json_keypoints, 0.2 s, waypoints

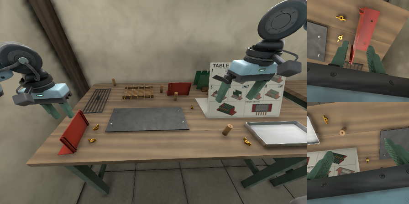R 466 -337 228, 0 0 -100, 0 100 0, 110. L 543 287 155, -1 1 -100, 4 100 1, 40. Base. Head -8 39. Camera 220 -12 438, 77 -11 -62, -15 -99 0
{"right": {"points": [465.9, -337.3, 348.3, 465.9, -402.3, 228.3, 466.0, -272.3, 228.3]}, "left": {"points": [543.5, 285.9, 275.0, 543.8, 316.6, 155.1, 541.7, 256.9, 154.8]}, "base": [0.0, 0.0, 0.000], "head": [-0.146, 0.673]}

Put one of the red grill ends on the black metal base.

{"right": {"points": [465.7, -337.5, 348.1, 465.7, -402.5, 228.1, 465.8, -272.5, 228.0]}, "left": {"points": [547.3, 289.7, 271.9, 548.8, 320.4, 152.1, 546.1, 260.6, 151.7]}}
